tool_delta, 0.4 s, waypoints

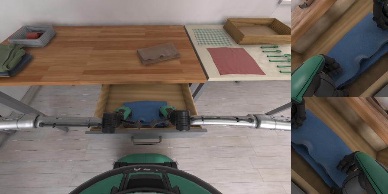R 99 566 217, 0 99 -11, -18 11 98, 43, tips 15 18 124, 21 76 126, 4 76 125, -13 77 121, -27 79 110. L -98 571 215, 0 100 -10, -15 -10 -98, 44, tips 15 -18 125, 21 -76 125, 4 -76 125, -12 -77 121, -28 -79 109. Base. Head 0 49. Camera 1268, 0 84 55, 100 0 0

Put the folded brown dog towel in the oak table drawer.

R499507450494501500501t500500500i500500500m500501500r500501500l500500500 L501494449506499499501t500500500i500499500m500499500r500500500l500500500 B500500500 E499499
